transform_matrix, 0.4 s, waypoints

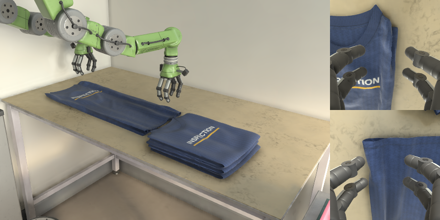R 599 -286 95, -1 0 -100, -100 -1 1, 55, tips 18 -36 147, 18 35 147, -18 36 147, -18 -35 147. L 613 289 96, 1 0 -100, 100 2 1, 55, tips 18 35 146, 18 -36 146, -18 -36 147, -18 36 146. Base. Camera -529 -1115 631, 73 55 -40, 61 -79 2
right matrix: 0.012 -1.000 -0.007 0.599 -1.000 -0.012 0.000 -0.286 0.000 0.007 -1.000 0.095; gripper: 0.055; thumb: 0.018 -0.036 0.147; index: 0.018 0.035 0.147; middle: -0.018 0.036 0.147; ring: -0.018 -0.035 0.147
left matrix: -0.017 1.000 0.005 0.613 1.000 0.017 0.000 0.289 0.000 0.005 -1.000 0.096; gripper: 0.055; thumb: 0.018 0.035 0.146; index: 0.018 -0.036 0.146; middle: -0.018 -0.036 0.147; ring: -0.018 0.036 0.146
base: 0.000 0.000 0.000

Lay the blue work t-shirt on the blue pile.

right matrix: 0.041 -0.999 -0.008 0.592 -0.999 -0.041 0.000 -0.283 0.000 0.008 -1.000 0.096; gripper: 0.056; index: 0.018 0.036 0.147; ring: -0.018 -0.036 0.147
left matrix: -0.045 0.999 0.006 0.591 0.999 0.045 0.001 0.293 0.001 0.006 -1.000 0.096; gripper: 0.056; thumb: 0.018 0.036 0.146; index: 0.018 -0.036 0.147; middle: -0.018 -0.036 0.146
base: 0.014 0.012 -0.024
